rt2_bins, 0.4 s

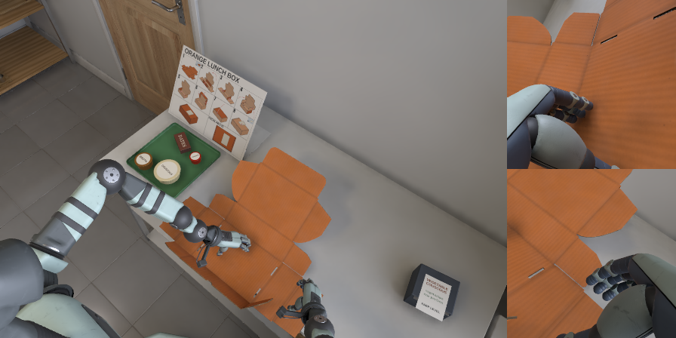R 506 -232 103, -9 42 -90, 98 21 0, 60, tips 12 3 104, 17 76 106, 3 75 105, -10 76 102. L 517 22 13, 3 -2 -100, -77 64 -3, 81, tips 12 9 104, 17 -86 105, 3 -88 105, -11 -90 102. Base. Camera 199 -331 1166, 44 37 -82, 64 -77 0

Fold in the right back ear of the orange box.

0 198 129 104 136 187 94 66 128 128 128 128 128 128 128 128 128 128 128 128 128 128 128 128 128 128 1 127 129 128 128 127 128 128 128 128 128 128 128 128 128 128
